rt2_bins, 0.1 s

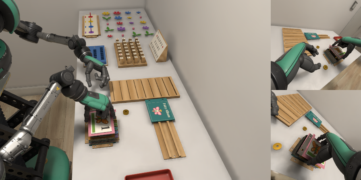R 458 -140 65, 3 -5 -100, 100 8 2, 60, tips 17 -5 125, 15 96 126, 6 45 63, -10 43 56, -22 41 51. L 438 48 81, -12 -81 -57, -99 14 1, 33, tips 15 -23 124, 24 -71 126, 7 -71 125, -10 -41 66, -22 -39 60. Base. Camera 502 -804 719, 10 78 -62, 99 -11 2

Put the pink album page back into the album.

0 128 126 126 128 128 128 134 128 128 128 128 128 128 128 128 128 128 128 128 128 128 128 128 128 128 128 128 128 166 128 128 128 128 128 128 128 128 128 128 128 128 128 128 128 128 128 128
